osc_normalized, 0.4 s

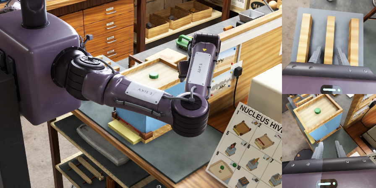R 531 -186 370, 32 56 -76, 87 -50 0, 35. L 597 526 86, 52 -1 -86, -1 -100 0, 46. Base. Camera -483 -1093 1148, 56 64 -53, 76 -65 2

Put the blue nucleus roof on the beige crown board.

[0.000, 0.000, 0.000, 0.000, 0.000, 0.000, 0.37, -0.003, 0.000, -0.005, 0.000, 0.000, 0.000, 0.88, 0.000, 0.000, 0.000]
